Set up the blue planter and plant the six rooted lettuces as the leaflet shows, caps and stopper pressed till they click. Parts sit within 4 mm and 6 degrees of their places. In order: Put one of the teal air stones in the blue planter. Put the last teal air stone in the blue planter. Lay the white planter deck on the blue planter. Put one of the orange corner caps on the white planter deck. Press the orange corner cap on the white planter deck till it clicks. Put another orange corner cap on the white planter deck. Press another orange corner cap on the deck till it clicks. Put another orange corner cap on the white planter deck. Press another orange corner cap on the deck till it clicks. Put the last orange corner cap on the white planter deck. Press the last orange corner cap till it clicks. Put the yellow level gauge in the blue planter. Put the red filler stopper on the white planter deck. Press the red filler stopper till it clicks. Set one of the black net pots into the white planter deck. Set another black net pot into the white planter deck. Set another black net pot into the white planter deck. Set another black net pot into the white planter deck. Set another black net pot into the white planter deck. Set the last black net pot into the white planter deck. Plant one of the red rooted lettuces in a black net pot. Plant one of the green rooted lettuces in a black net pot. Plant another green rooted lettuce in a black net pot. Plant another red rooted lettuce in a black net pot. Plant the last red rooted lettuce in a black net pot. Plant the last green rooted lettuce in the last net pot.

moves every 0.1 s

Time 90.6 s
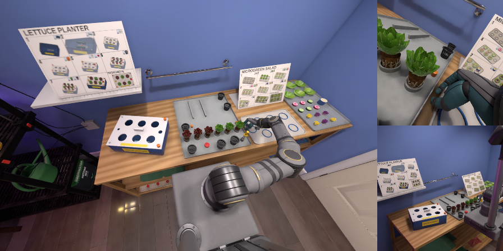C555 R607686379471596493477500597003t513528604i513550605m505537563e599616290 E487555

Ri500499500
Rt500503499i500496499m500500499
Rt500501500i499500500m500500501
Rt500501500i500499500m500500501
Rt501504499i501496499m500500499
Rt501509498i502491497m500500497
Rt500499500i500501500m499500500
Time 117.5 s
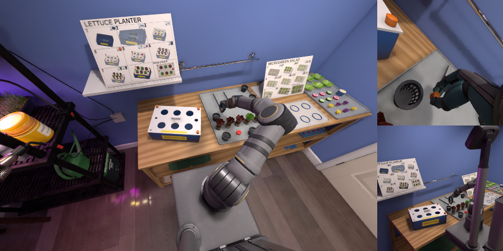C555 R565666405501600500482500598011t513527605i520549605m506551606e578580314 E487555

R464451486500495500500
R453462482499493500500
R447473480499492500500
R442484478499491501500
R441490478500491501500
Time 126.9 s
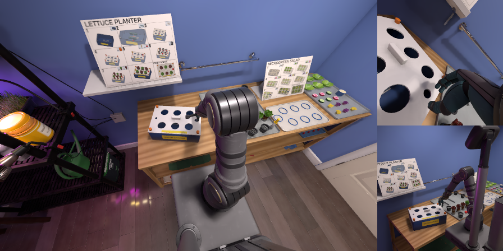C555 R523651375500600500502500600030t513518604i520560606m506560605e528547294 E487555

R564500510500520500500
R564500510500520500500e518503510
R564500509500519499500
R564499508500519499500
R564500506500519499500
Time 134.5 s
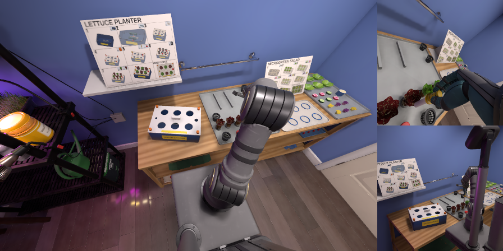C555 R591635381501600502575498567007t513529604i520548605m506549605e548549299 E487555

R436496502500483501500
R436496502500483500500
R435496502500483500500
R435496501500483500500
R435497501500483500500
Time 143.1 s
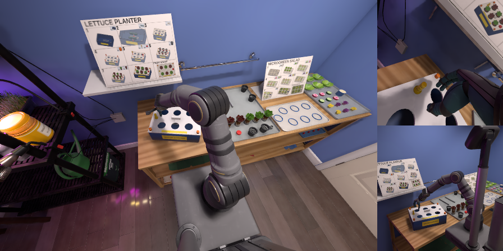C555 R463647381494600503470496595042t512512604i520567605m506567605e519557307 E487555

R562506494499522500500
R561507494499523499500
R562507493498523499500
R562508493498522499500
R562508494499522499500e510494493
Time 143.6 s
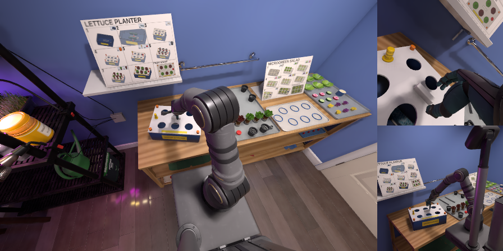C555 R492650378495600502505498600045t512510604i520568605m506569605e521551299 E487555

R562508494499522499500
R562507494499522499500
R561507493499522499500
R561507494499522499500
R561507494499522499500
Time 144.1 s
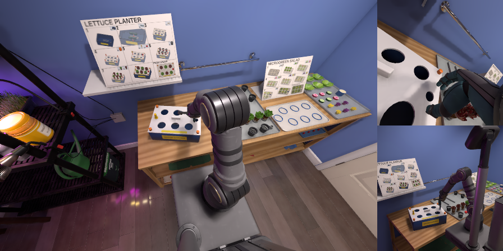C555 R520653375497600503539499592045t512510604i520568605m506569605e525549297 E487555

R561508494499522499500
R561508494499522499500
R561507494499522500500
R561507494499522500500
R561507494499522499500
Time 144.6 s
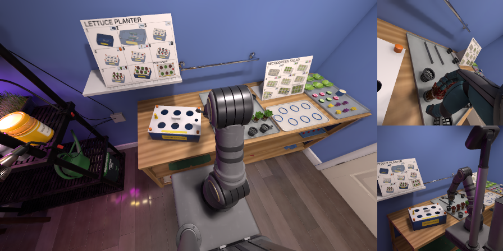C555 R548657373498600502569500573045t512510604i520568605m506569605e529550300 E487555

R561507494499522499500
R561507494499522499500
R561507494499522499500
R560510494499521499500
R559514494499521499500
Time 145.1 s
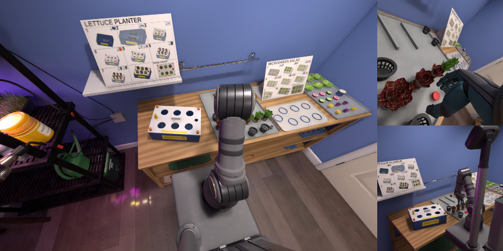C555 R577660370499600500590500544045t512510604i520568605m506569605e534554308 E487555

R552526494499519500500
R541537495500515500500
R525541498500509499500
R512536500
R503523500
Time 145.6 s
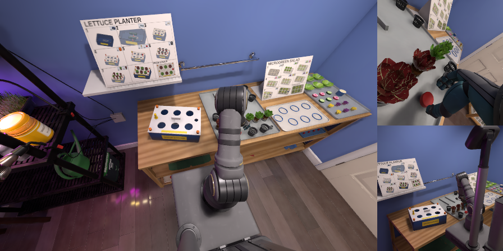C555 R593676368500600499597500524045t512510604i520568605m506569605e538567322 E487555

hold
hold
hold
hold
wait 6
R499504501500501501500e504501501
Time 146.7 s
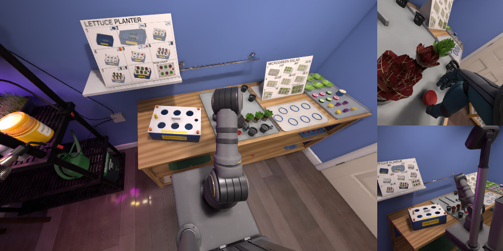C555 R593678367500600500597500524045t512510604i520568605m506569605e536569324 E487555

R499508500t500502500i500498500m500497500e502505504
R500512500t501505500m500498500e499508506
R500512500t500502500e496510507
R500508500m500499500e497507505
R500504500t500499500e498503502
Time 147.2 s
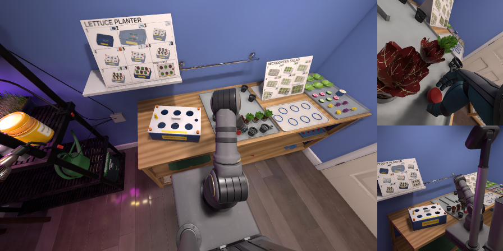C555 R593683367499600500597501524041t513513604i520567605m506567605e536572326 E487555

Re499501500
Rt500502500i500497500m500497500
Rt500505500i500495500m500495500
Ri500495500
Rt500504500i500495500m500495500
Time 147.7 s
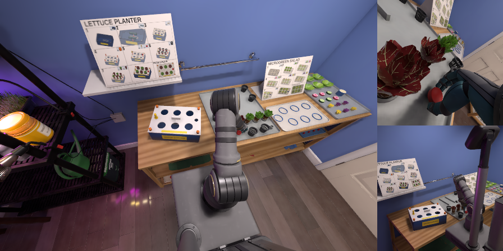C555 R593683368499600500597501524033t513516604i520562605m506562605e536573326 E487555

Rt500504500i500495500m500495500
Rt500504500i500495500m500495500
Rt500501500i500499500m500499500
Rt500507499i500498499m500498499
Rt501512497i499495498m499496498
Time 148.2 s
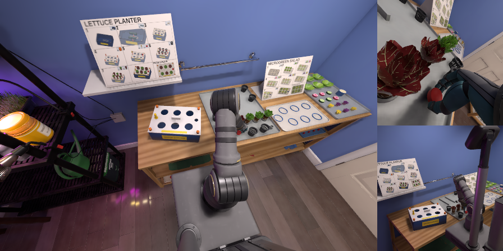C555 R593683368499600500597501524028t513518605i520559605m506559605e536572326 E487555

Rt501514497m499495498
Rt501514497i499493499m500493498
Rm500493498
Ri500492499
hold
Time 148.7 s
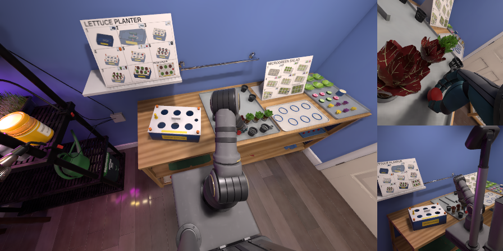C555 R593683368499600500597501524026t513519604i520558606m505559605e536573326 E487555

hold
R499484500
R497468501500499500500
R491452502500497500500
R482448503500494500500
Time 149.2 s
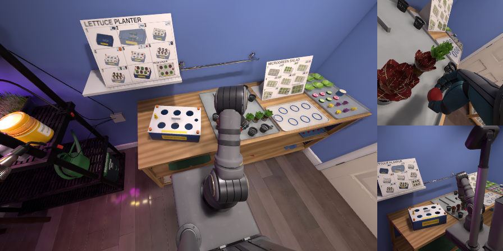C555 R591671368499600500597500526026t513519604i521558606m505559605e537565320 E487555

R468452505500489500500e499464462
R456461506500485500500
R447473508499481500500
R442483509499480500500
R439490510499479500500
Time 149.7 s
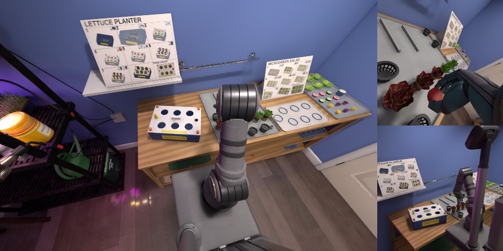C555 R569656371500600500586500550026t513519604i521558606m505559605e534552305 E487555

R439493509500479500500
R439493509500478501500
R438494509500478501500
R438493510500478501500
R438494510500479500500
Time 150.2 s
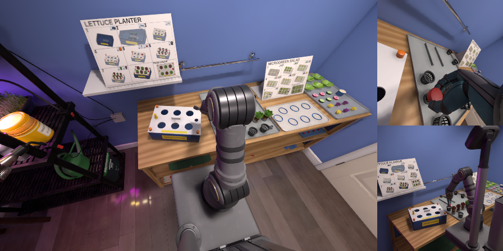C555 R540653375500600500564500577026t513519604i521558606m505559605e529550300 E487555

R439493510500479500500
R442495509500479500500
R455504507499484501500
R471513505500490501500
R487513503500495501500
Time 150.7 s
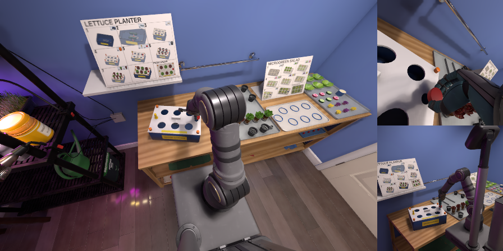C555 R519654379500600499542500591026t513519604i521558606m505559605e524551300 E487555

R496506501
hold
hold
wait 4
R500503500499500500500
R501507500
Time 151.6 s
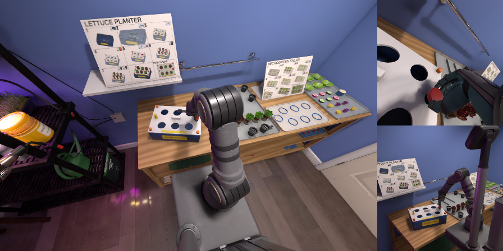C555 R518655379500600499541501591026t513519604i521558606m505559605e523552301 E487555

R501511501499500501500
R501512501
R501508500
hold
hold
